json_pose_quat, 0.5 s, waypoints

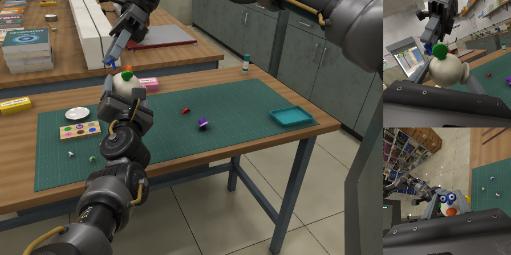R 656 -315 296, 1 83 -56, 76 -37 -54, 40. L 614 -299 229, 53 -83 14, -64 -51 -57, 80. Camera 227 229 552, 31 -77 -56, -92 -39 2
{"right": {"position": [0.656, -0.315, 0.296], "rotation": [0.424, -0.804, -0.367, -0.197], "gripper": 0.040}, "left": {"position": [0.614, -0.299, 0.229], "rotation": [0.144, 0.453, -0.475, 0.740], "gripper": 0.080}}

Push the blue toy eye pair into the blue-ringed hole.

{"right": {"position": [0.656, -0.313, 0.294], "rotation": [0.411, -0.814, -0.383, -0.150], "gripper": 0.031}, "left": {"position": [0.614, -0.298, 0.229], "rotation": [0.145, 0.453, -0.475, 0.741], "gripper": 0.070}}
